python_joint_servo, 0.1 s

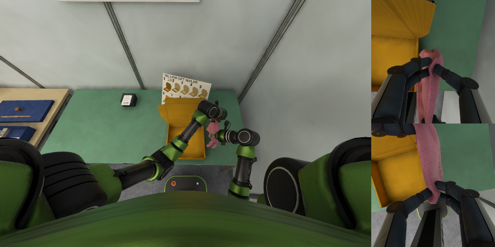R joints 13 -23 138 45 -96 92, 375 -199 288, 33 0 -95, -16 -99 -6, 2, tips 0 -8 141, 12 11 145, -12 11 144. L joints -42 18 94 25 -70 127, 500 -200 289, 27 -10 -96, -2 -100 10, 1, tips 0 7 142, 12 -11 145, -12 -10 145. Torso joints 806. Base. Head 0 62. Camera 97 -2 993, 47 0 -88, 0 -100 0
right.servo_j([0.221, -0.404, 2.403, 0.777, -1.671, 1.612])
right.gripper.move(0.002)
right.move_thumb(0.000, -0.008, 0.141)
right.move_index(0.012, 0.011, 0.145)
right.move_middle(-0.012, 0.011, 0.144)
left.servo_j([-0.740, 0.319, 1.635, 0.432, -1.230, 2.215])
left.gripper.move(0.001)
left.move_thumb(0.000, 0.007, 0.142)
left.move_index(0.012, -0.011, 0.145)
left.move_middle(-0.012, -0.010, 0.145)
torso.move(0.806)
base.move(0.000, 0.000, 0.000)
head.move(-0.001, 1.081)

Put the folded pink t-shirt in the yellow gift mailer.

right.servo_j([0.231, -0.428, 2.324, 0.770, -1.604, 1.532])
right.gripper.move(0.000)
right.move_thumb(0.000, 0.007, 0.133)
right.move_index(0.012, -0.003, 0.138)
right.move_middle(-0.012, -0.002, 0.139)
left.servo_j([-0.744, 0.303, 1.562, 0.446, -1.143, 2.176])
left.gripper.move(0.000)
left.move_thumb(0.000, -0.009, 0.134)
left.move_index(0.012, 0.004, 0.139)
left.move_middle(-0.012, 0.005, 0.138)
